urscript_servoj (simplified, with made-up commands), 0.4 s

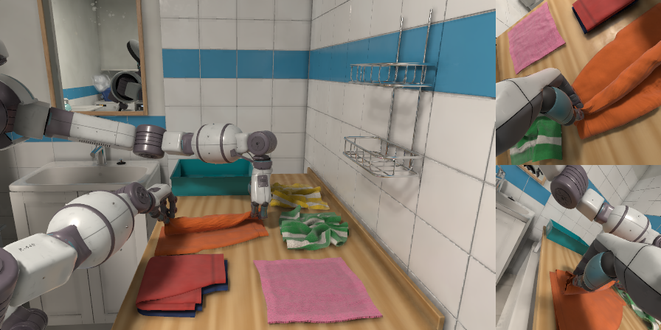R joints 90 46 -84 123 -142 23 -151, 595 97 83, 22 47 -85, 34 78 52, 0, tips 18 44 154, 26 63 154, 6 62 154. L joints 100 19 -63 56 70 -91 -54, 894 148 59, -4 48 -88, -8 87 48, 0, tips 19 -46 154, 27 -66 155, 5 -65 153. Torso joints 412. Base. Camera 732 -986 543, 11 96 -26, 99 -12 1
right: servoj([1.5714, 0.7969, -1.4663, 2.1483, -2.4827, 0.3936, -2.6381])
right: rq_move(255)
right: set_thumb([0.018, 0.044, 0.154])
right: set_index([0.026, 0.063, 0.154])
right: set_middle([0.006, 0.062, 0.154])
left: servoj([1.7525, 0.3397, -1.0977, 0.9739, 1.2246, -1.5929, -0.9373])
left: rq_move(255)
left: set_thumb([0.019, -0.046, 0.154])
left: set_index([0.027, -0.066, 0.155])
left: set_middle([0.005, -0.065, 0.153])
set_torso([0.412])
set_base([0.000, 0.000, 0.0000])

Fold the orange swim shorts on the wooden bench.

right: servoj([1.5387, 0.8750, -1.4919, 2.1382, -2.4893, 0.2780, -2.6843])
right: set_thumb([0.024, 0.075, 0.143])
right: set_index([0.029, 0.044, 0.147])
right: set_middle([0.007, 0.055, 0.150])
left: servoj([1.7595, 0.2874, -1.1303, 0.9318, 1.1875, -1.6052, -0.9157])
left: set_thumb([0.024, -0.075, 0.142])
left: set_index([0.029, -0.048, 0.147])
left: set_middle([0.006, -0.058, 0.150])
